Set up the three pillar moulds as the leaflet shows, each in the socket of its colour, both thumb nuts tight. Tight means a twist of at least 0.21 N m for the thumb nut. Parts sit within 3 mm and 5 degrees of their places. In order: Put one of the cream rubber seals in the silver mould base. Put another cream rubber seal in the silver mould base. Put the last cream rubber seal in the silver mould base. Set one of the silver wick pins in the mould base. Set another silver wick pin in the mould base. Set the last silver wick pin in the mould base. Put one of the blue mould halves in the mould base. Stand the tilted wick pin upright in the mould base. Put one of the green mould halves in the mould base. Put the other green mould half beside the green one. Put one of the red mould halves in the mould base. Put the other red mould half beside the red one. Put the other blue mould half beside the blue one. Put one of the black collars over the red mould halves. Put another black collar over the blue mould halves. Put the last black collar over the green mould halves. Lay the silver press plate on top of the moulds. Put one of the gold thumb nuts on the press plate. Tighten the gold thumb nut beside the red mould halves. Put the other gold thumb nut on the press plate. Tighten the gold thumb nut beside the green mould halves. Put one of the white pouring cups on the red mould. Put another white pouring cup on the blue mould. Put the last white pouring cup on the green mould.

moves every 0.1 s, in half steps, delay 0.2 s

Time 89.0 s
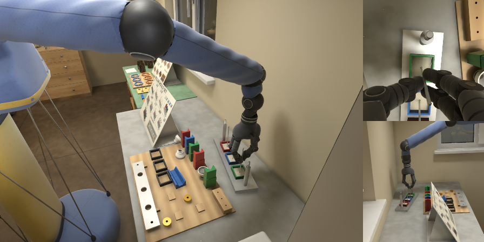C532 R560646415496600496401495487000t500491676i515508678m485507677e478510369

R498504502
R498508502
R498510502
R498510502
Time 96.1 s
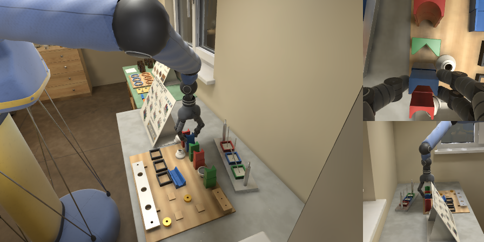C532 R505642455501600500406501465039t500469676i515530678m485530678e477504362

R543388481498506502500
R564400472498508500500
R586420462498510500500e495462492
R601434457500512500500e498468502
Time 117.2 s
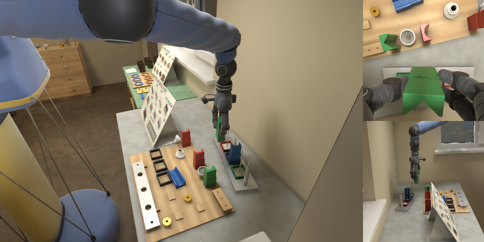C532 R541617427500600500516500599043t500467676i515532678m485532677e473496349

R537486482500580498500e505510510
R537488482500580498500e505502518
R539488479500580498500e507496522
R537492482498578498500e509510521
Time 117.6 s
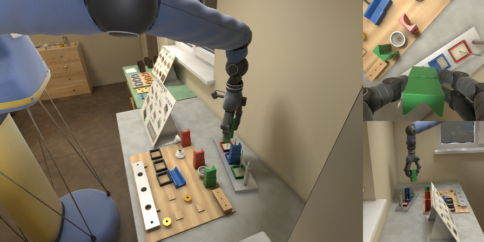C532 R548615424500600500562500578043t500467676i515532678m485532677e474494352

R537496484498576498500e511522519
R531514486498570498500
R525534486500558498500
R519548491500542498500e510520531
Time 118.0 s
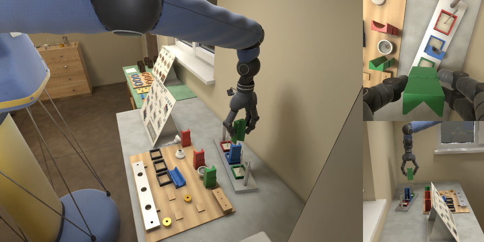C532 R556617420500600499594501535043t500467676i515532678m485532677e475498355

R508570493500524498500e510526531
R502578500500510498500e508544530
R496584496e506560524
R496578496e503558522
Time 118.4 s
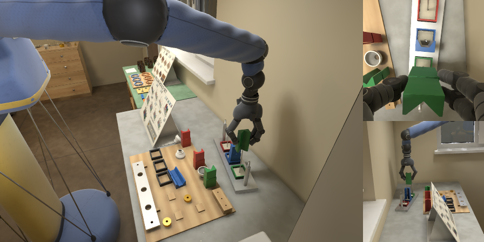C532 R560630418500600500599501514043t500467676i515532678m485532677e476504360

R498564496i500490498e501556518
R496552496e501546518
R496536496e501532516
R496522500e501528514
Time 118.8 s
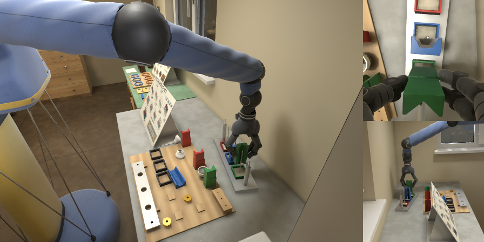C532 R560647417500600500599501514043t500467676i515532678m485532677e477513363

R496510500e501518512
Re503510512
hold
hold
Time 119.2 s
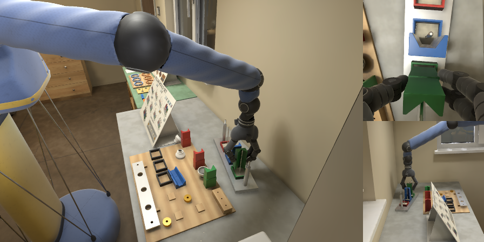C532 R560649417500600500599500514043t500467676i515532678m485532677e476515363

R498498500
R498502500502500500500
R496504500
R496504500504500500500
R496506500
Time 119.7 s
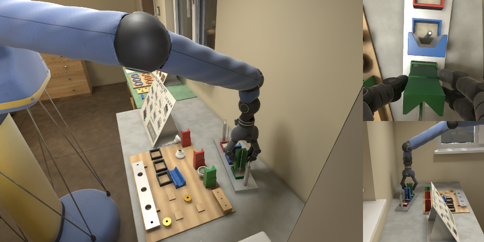C532 R560650417500600501599500514043t500467676i515532678m485532677e476516363

R496508500
R496508502
R496508502
R496506502
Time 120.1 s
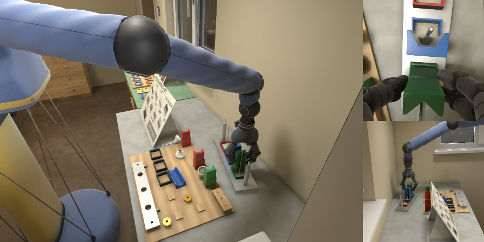C532 R560653417500600502599500514043t500467676i515532678m485532677e476518363

R496502502
R498498502
hold
hold
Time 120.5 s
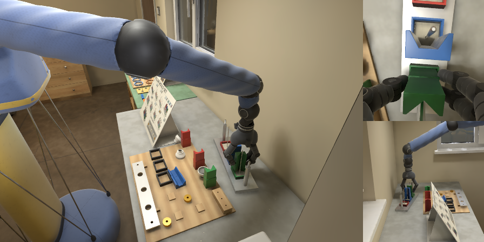C532 R560655417500600502599500514043t500467676i515532678m485532677e476519363

R496498500t500510497i500492498m500493498
Rt500503499i500497499m500498499
R498496500t500499500i500501500m500501500
Rt500498500i500502500m500502500
Rt500497500i500503500m500503500
Rt500497500i500504500m500504500
hold
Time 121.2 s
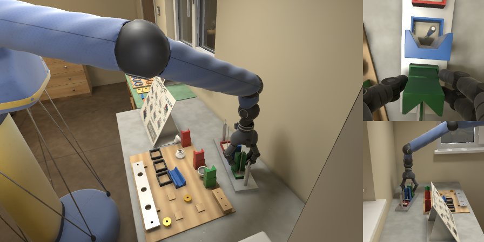C532 R560655417500600502599500514047t500464676i515534678m485534677e476519364

Rt500498500
Ri500501500
Ri500501500
R496494502
R496484502
R496470500
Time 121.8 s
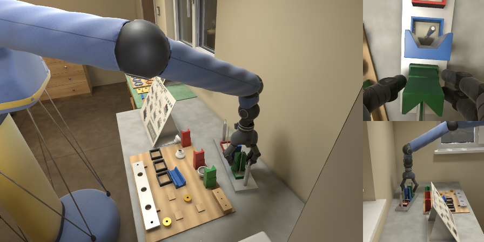C532 R560655417500600502599500514054t500461676i515538678m485537677e476519363

R498448500m500501501
R496430500t500498500i500501500m500502501
R490410499e501456484
R482400495500498500500e496442472
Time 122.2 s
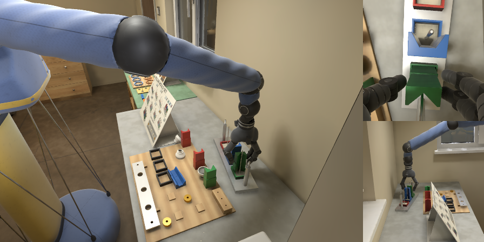C532 R560648417500600502599499514055t500461676i515538678m485538678e476514360

R465406486498494500500
R444424476498490502500
R422454465498486502500
R407486456498482502500
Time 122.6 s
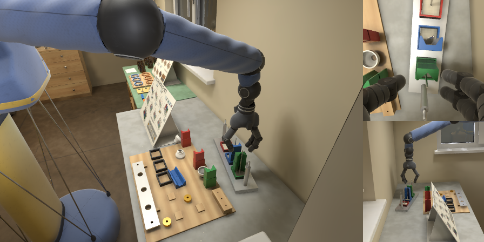C532 R555629415501600501599499517057t500459676i515539678m485539678e473502348

R399518454498482504500e465504428
R403540458500482504500e470512438
R420550465500486502500
R438550474500490502500
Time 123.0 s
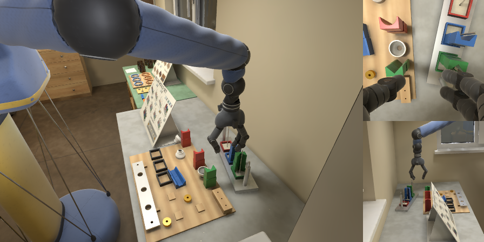C532 R536628406501600500596499529057t500459676i515539678m485539678e465501332

R461540484498494502500
R480528493
R492512499500498500500
hold
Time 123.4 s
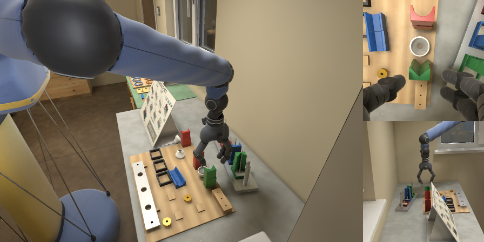C532 R526639401500600500594500535057t500459676i515539678m485539678e462505327

hold
R496496500
hold
hold
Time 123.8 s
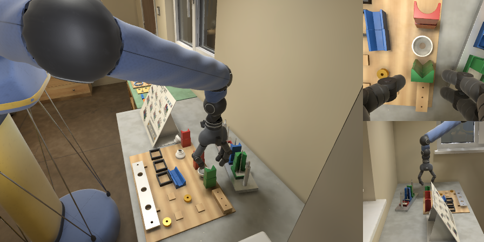C532 R525639401500600500593500536057t500459676i515539678m485539678e462506326

R496508500e505504510
R496522500e507508514
R496536500
R496548500
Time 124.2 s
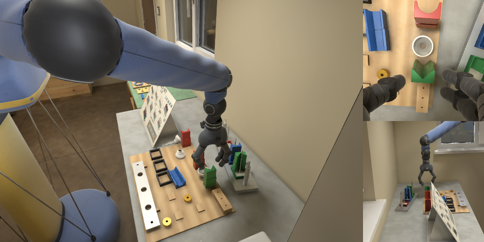C532 R525641401500600500593500536057t500459676i515539678m485539678e462505328

R496550500
R496550500
R496544500
R496536500
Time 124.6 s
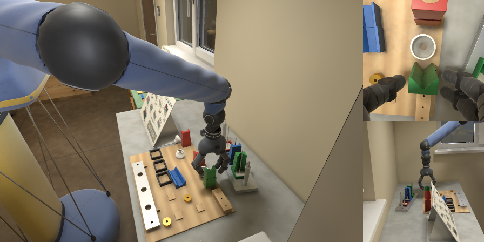C532 R525653401500600500593500536057t500459676i515539678m485539678e463512330

R496524500
R496514500
hold
hold
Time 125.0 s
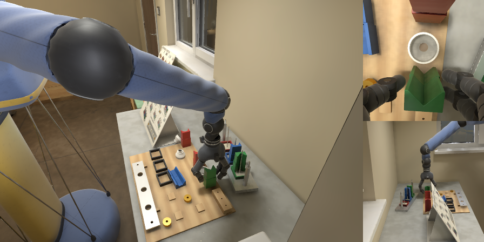C532 R525659400500600500593500536057t500459676i515539678m485539678e463515331

Rt500504500i500496500m500495500
Ri500495500
Rt500504500i500495500m500494500
Rt500504500i500495500m500494500
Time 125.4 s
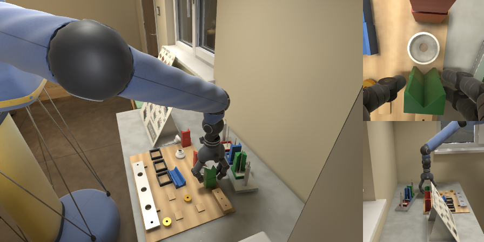C532 R525659401500600500593500536052t500462676i515536678m485536678e463515331

Rt500504500i500499500m500499500
Rt500504500i500501500
Rt500504499i500496499m500495499
Rt500508498i500491498m500490498
Rt500512496i500488497m500487496
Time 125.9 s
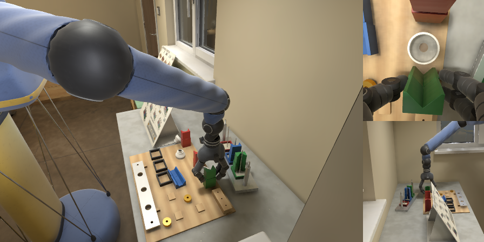C532 R525659401500600500593500536044t500466676i515532678m485532678e463515331

Rm500488497
Rt500513497m500488497
Ri500490498
hold
R498494500
R498482500e506492506
R498466502
R504438504
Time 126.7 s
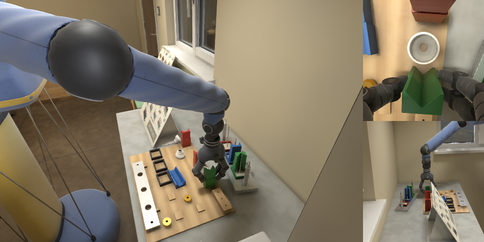C532 R525658400500600500593500536043t500466676i515531678m485531678e463514331

R512416503500504500500
R531400508500506500500e509460507
R549396511500510502500e515458521
R573394515498512500500e525462539
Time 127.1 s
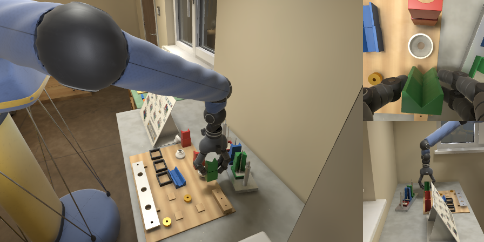C532 R528644401500600500594499534043t500466676i515531678m485531678e463507329

R585400519498516500500e529466552
R595408520500518500500
R597426520500518500500
R583468517498516500500
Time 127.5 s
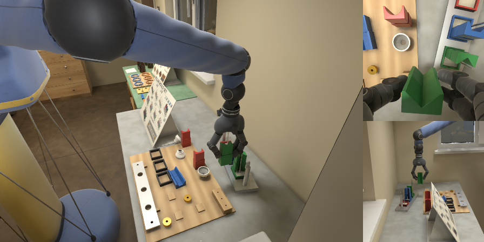C532 R548622404500600501598500522043t500466676i515531678m485531678e468499337

R567506514498512498500
R543550509498508498500e524538565
R522576505e515546551
R504588506e511556539
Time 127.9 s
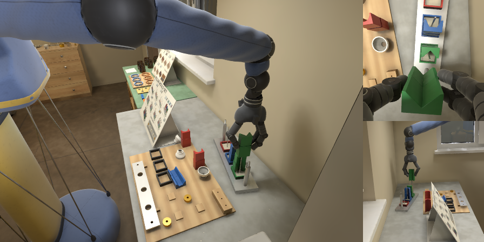C532 R561627407499600500599501514043t500466676i515531678m485531678e473501351

R496582506e508558532
R494570506e506548530
R494556506
R495542508
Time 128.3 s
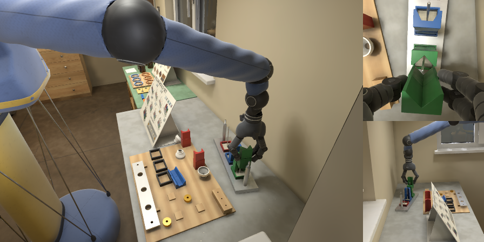C532 R561642408499600500599501514043t500466676i515531678m485531678e475511357

R494526504
R496510502
hold
hold
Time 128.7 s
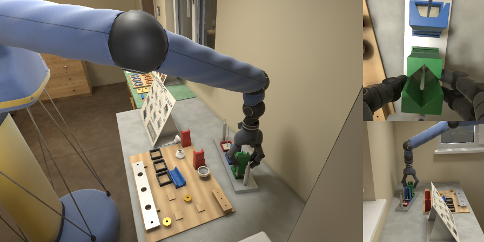C532 R561649409500600500599500514043t500466676i515531678m485531678e475515359

hold
R498498504
R498502506
R496504506
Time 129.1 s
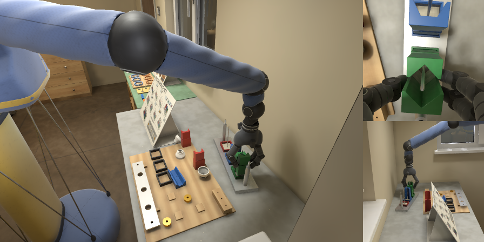C532 R561649409500600500599500514043t500466676i515531678m485531678e475515359

R496504506502500502500
R496506504
R496508502
R496508502
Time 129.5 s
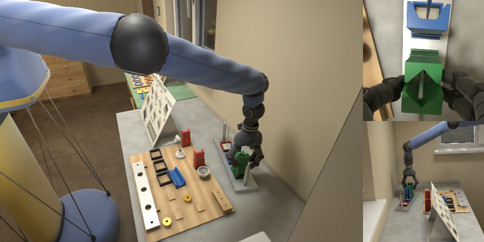C532 R561652410499600501599501514043t500466676i515531678m485531678e475517361

R498506502
R498506502
R496504500
hold
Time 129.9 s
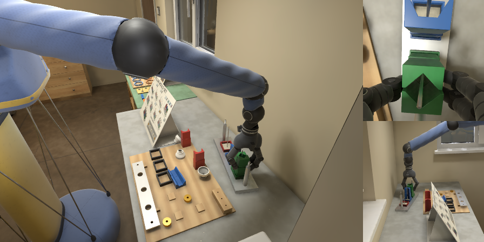C532 R561655410499600501599501514043t500466676i515531678m485531678e476519362

hold
hold
R498496502t500510497i500493498m500492498
Rt500503499i500498499m500497499
Rt500499500i500501500m500501500
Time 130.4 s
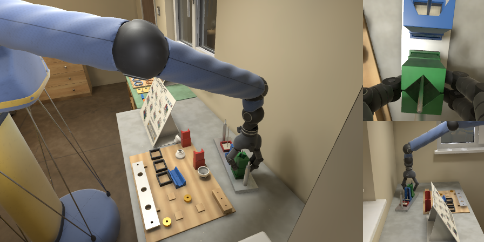C532 R561655410499600501599501514043t500466676i515531678m485531678e475519362

R496496500t500498500i500502500m500502500
Rt500497500i500503500m500503500
Rt500496500i500504500m500504500
Rt500498500m500504500
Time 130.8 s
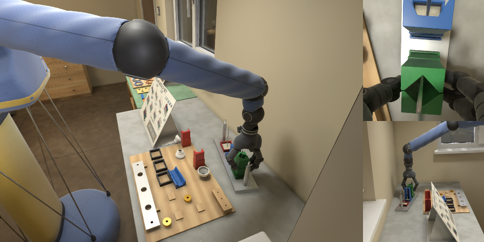C532 R561655410499600501599501514047t500464676i515533678m485533678e475519362

Rt500499500i500503500m500503500
Rm500502500
hold
R498494500
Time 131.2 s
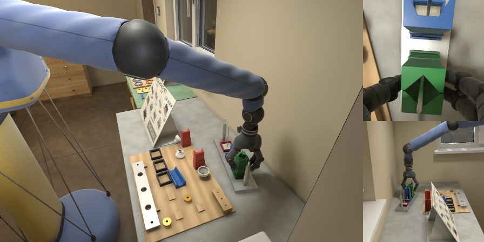C532 R561655410499600501599501514054t500461676i515538678m485538678e475519362

R498484500
R496470502
R496450502
R496432502t500498500i500501500m500501500e504468496
R492412503e501452488
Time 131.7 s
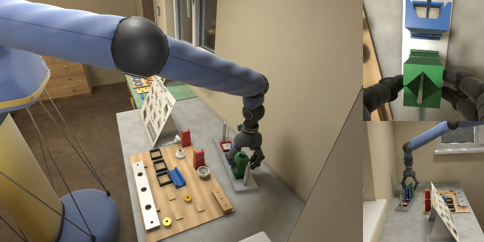C532 R561648410499600501599501514055t500461676i515538678m485538678e475516360

R482402507500498500500t500499500
R463404514500496500500
R443416522498492502500
R424440531498490502500
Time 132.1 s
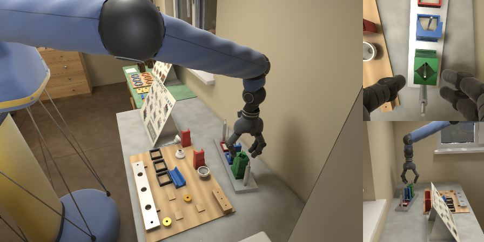C532 R558631412500600501599500515057t500460676i515538678m485538678e474505352

R406466538500488502500e490478467
R392500541500488502500
R389518543500486502500
R393538543500486502500
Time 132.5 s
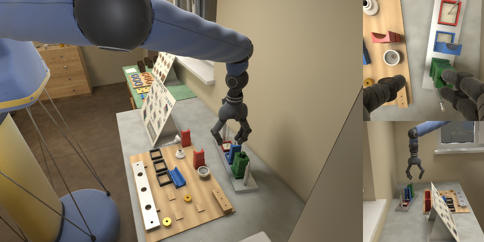C532 R540624418501600500597499523057t500460676i515539678m485539678e470499343

R400544540500488502500
R418548531500490502500
R437546522500492500500e502524506
R463538514
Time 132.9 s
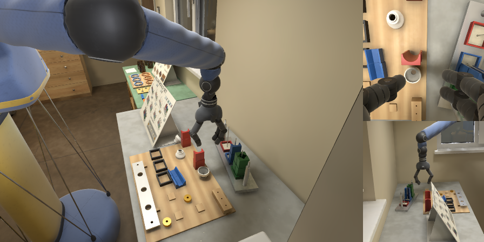C532 R520633426500600500595500532057t500460676i515539678m485539678e469504340

R481526509
R490512503
hold
R498496500
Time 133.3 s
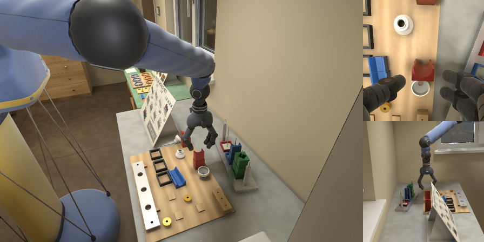C532 R515639428500600500594500533057t500460676i515539678m485539678e469507341

hold
hold
hold
R496510502500498500500
R496522502
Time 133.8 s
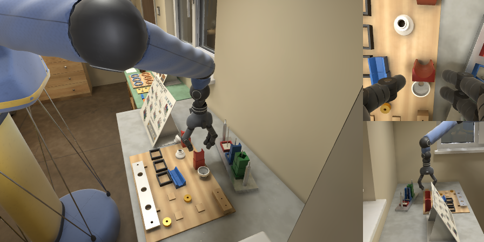C532 R515639428500600500594500533057t500460676i515539678m485539678e469507341

R496536500500498500500
R498544500500498500500
R496552500
R498552500e503526514
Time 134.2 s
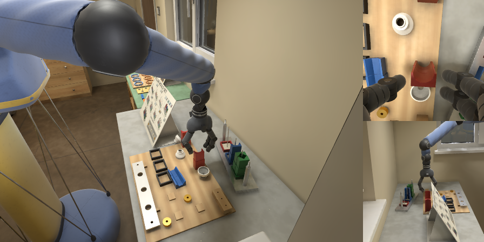C532 R515647428500600500594500535057t500460676i515539678m485539678e470511343

R496546500
R498534502
R496524500
R496514500
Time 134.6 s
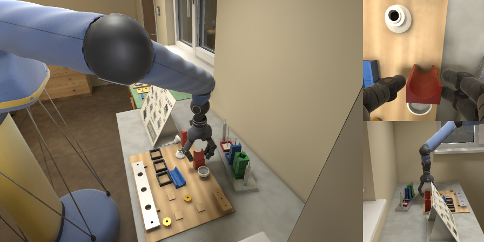C532 R515657428500600500594500535057t500460676i515539678m485539678e470516345

R498504500
hold
hold
Rt500504500i500496500m500496500
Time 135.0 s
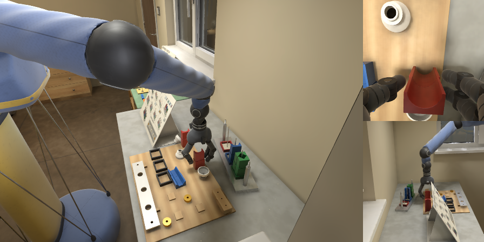C532 R515659428500600500594500535057t500460676i515539678m485539678e470518346

Rt500505500m500495500
Ri500496500m500495500
Rt500505500i500496500m500495500
Rt500505500i500496500m500499500
Rt500501500i500500501m500499500
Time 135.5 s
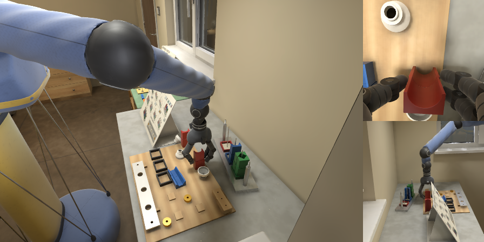C532 R515659428500600500594500535048t500464676i515535678m485534678e470518346

Rt500504499i500497499m500495499
Rt500510497i500492498m500491498
Rt500513496i500489497m500489497
hold
Rt500513497i500490498m500488498
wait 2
R496484502m500489497
R498470502500498500500
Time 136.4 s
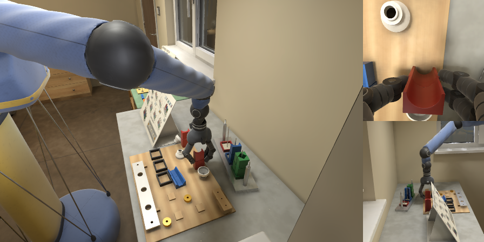C532 R515659428500600500594500535043t500467676i515532678m485532678e470518345

R502450506500492500500
R507434510500482500500e504466500
R513426517500466500500e509456509
R522428523500452500500e511454519
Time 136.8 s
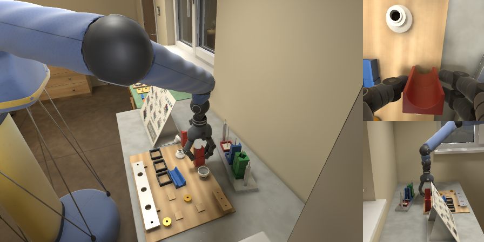C532 R516651428500600500591500541043t500467676i515532678m485532678e470513344

R528436528498438502500e516458535
R532444532498426502500e519458545
R534450534500422500500e519462543
R534450534500422500500e517460545
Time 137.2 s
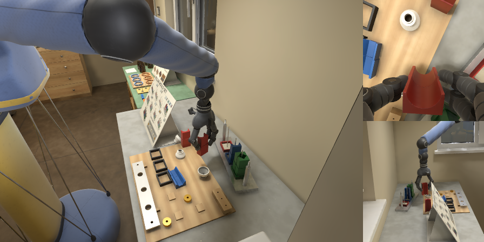C532 R521638434500600500566500575043t500467676i515532678m485532678e473503350

R532454532498424500500e517464547
R534452536500422500500e515466551
R534454536500422500500e513464549
R534458534500422500500e514468555
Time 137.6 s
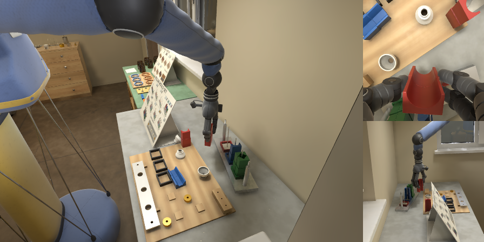C532 R529629441500600500515500599043t500467676i515532678m485532678e476494358

R534456534500422500500e511464553
R536456534500422500500e512464559
R532464534498422500500e510470559
R534460534500422498500e509484554
